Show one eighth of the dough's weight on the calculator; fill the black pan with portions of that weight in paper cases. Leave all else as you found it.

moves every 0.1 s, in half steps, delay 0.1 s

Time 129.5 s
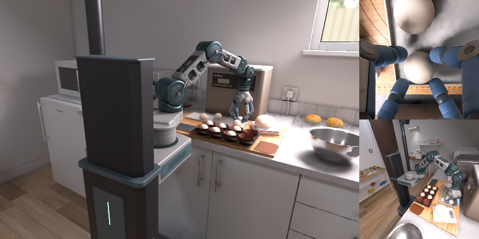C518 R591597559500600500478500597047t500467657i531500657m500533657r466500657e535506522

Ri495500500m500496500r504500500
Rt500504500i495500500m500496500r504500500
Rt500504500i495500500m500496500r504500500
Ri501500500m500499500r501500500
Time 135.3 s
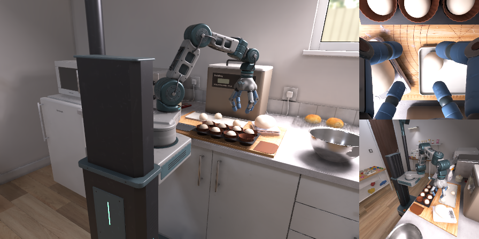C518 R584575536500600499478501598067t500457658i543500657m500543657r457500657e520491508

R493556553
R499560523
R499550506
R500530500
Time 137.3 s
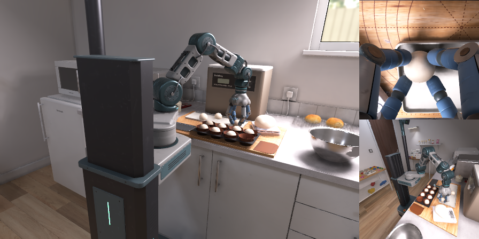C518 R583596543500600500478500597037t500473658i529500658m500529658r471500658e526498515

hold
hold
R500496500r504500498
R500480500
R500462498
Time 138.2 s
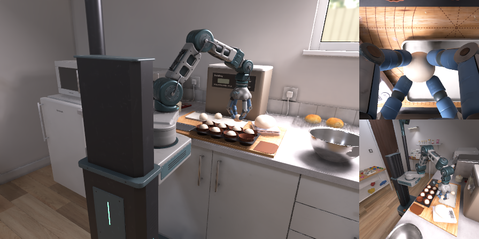C518 R582585538500600500478500597036t500473657i528500657m500528657r472500657e521492509

R493496387
R492500381
R491502379
R489502379
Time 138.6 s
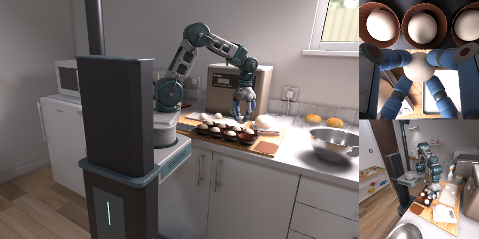C518 R581584515500600500478500597036t500473657i528500657m500528657r472500657e517488500

R490502381
R492500389
R493500415
R498500443
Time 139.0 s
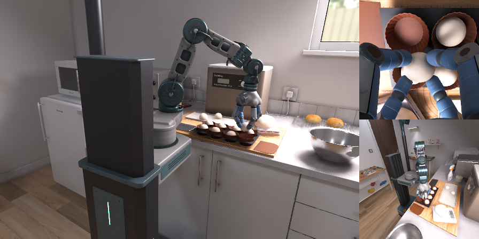C518 R579585491500600500478500597036t500473657i528500657m500528657r473500657e515486493

R498500472
hold
hold
hold
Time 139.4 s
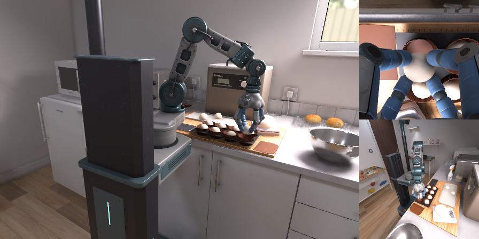C518 R579585485500600500478500597035t500473657i527500657m500528657r473500657e515485492

hold
R500500500
hold
R500502500
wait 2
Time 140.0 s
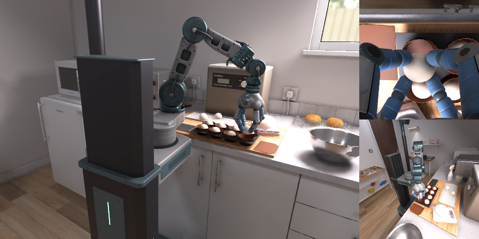C518 R579585486500600500478500597035t500473657i527500657m500528657r473500657e516485492

hold
R500508500
R500518500
R500524500
R500524500
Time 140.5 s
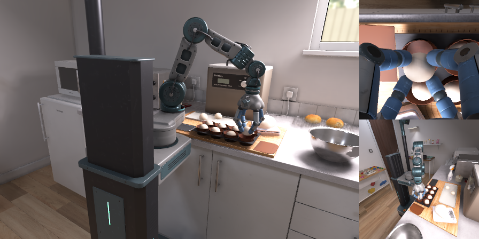C518 R579587486500600500478500597035t500473657i527500657m500528657r473500657e517486492

R500518500
R500512500
hold
hold
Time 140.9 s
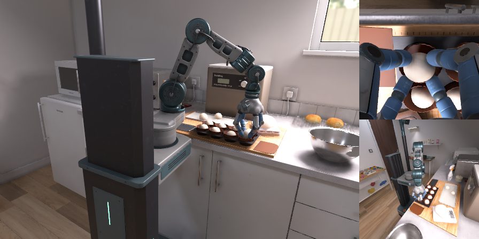C518 R579591486500600500478500597035t500473657i527500657m500528657r473500657e519487492

hold
R500496500t500501500i498500499m500498499r501500500
R500492500t500499500i501500500m500501500r499500500
R500478500t500498500i502500500m500502500r498500500
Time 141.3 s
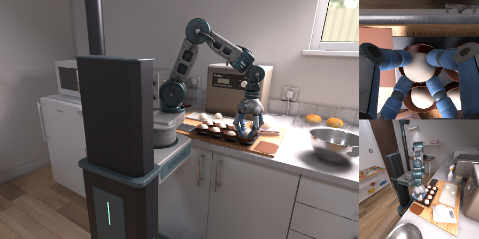C518 R579590486500600500478500597037t500473657i528500657m500529657r472500657e518486492

R496460499t500496500i504500500m500504500r496500500
R485434497t500489500i510500500m500510500r490500500
R468418495t500478500i521500500m500521500r478500500
R445414492t500478500i522500500m500522500r478500500
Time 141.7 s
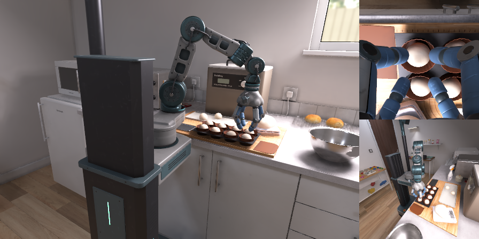C518 R576578485500600500478500597059t500461657i538500657m500539658r462500657e510484492

R424418488t500485500r484500500
R409422488
R405424488
R407426488i502500500
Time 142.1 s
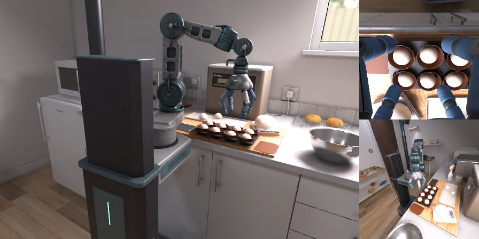C518 R559561483501600500478500598089t500446657i553500657m500554657r446500657e488482495

R413432489
R432448489e438504518
R453464492
R477482497
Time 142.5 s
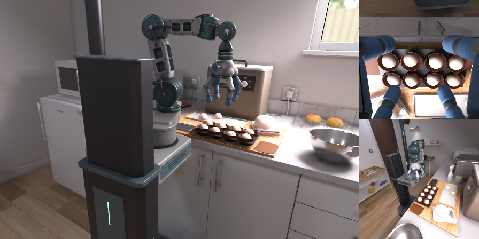C518 R543549480501600500478500597089t500446657i554500657m500554657r446500657e474483499

R494494499
hold
hold
hold
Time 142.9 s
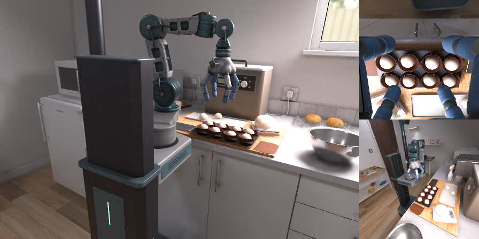C518 R543549480500600500478500597089t500446657i554500657m500554657r446500657e474483500

hold
hold
hold
hold
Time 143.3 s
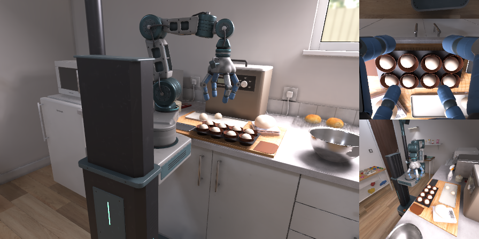C518 R543549480500600500478500597089t500446657i554500657m500554657r446500657e474483499

hold
hold
hold
hold
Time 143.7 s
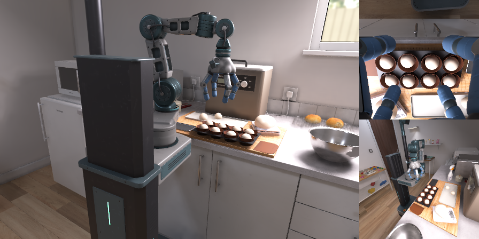C518 R543549480500600500478500597089t500446657i554500657m500554657r446500657e474483499

done
